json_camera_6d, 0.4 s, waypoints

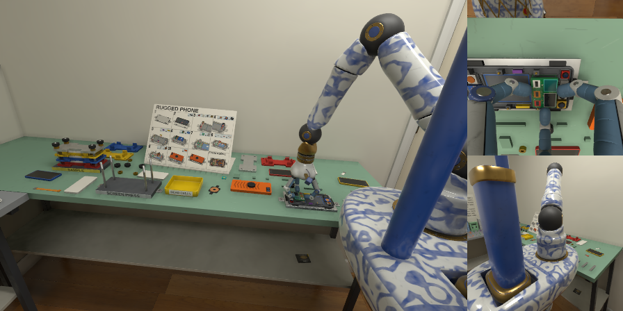R 249 154 885, -5 91 40, -82 -27 50, 40, tips 0 -31 133, 24 14 133, -23 13 133. Base. Camera 504, 5 -92 -40
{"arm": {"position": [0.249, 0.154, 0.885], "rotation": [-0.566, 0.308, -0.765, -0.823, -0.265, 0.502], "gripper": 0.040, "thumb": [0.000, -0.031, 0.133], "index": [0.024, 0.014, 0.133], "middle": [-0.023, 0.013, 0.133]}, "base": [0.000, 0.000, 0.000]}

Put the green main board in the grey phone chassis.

{"arm": {"position": [0.249, 0.160, 0.886], "rotation": [-0.566, 0.308, -0.765, -0.823, -0.265, 0.502], "gripper": 0.026, "thumb": [0.000, -0.025, 0.130], "index": [0.017, 0.008, 0.129], "middle": [-0.019, 0.010, 0.131]}, "base": [0.000, 0.000, 0.000]}
